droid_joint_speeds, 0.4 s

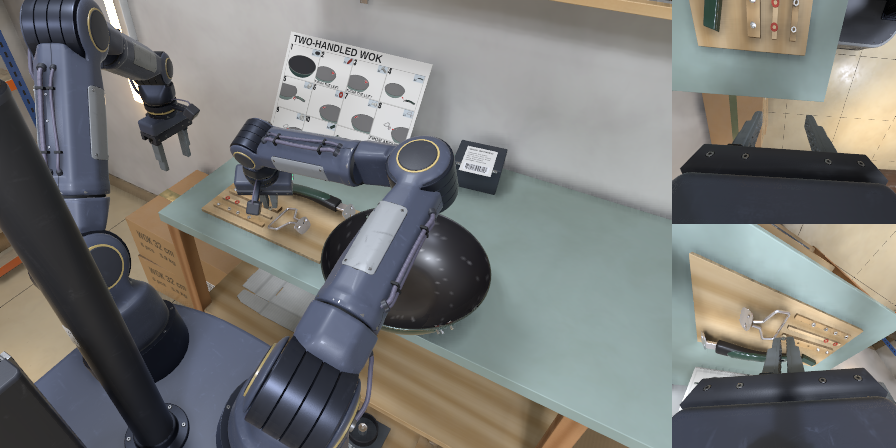R joints -7 71 61 93 -91 70 65, 452 158 93, 34 21 -92, -52 86 1, 7. L joints 2 30 -35 87 0 57 59, 454 444 104, -1 0 -100, -100 0 1, 61. Torso joints 526. Base. Camera -153 -374 746, 63 38 -67, 52 -85 0

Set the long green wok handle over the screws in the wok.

[0.72, -0.41, 0.24, 0.64, 0.02, -0.20, -0.20, 0.96, -0.49, 0.13, 0.03, 0.06, -0.03, -0.01, 0.55, 0.45, 0.002, 0.000, 0.000, 0.000]
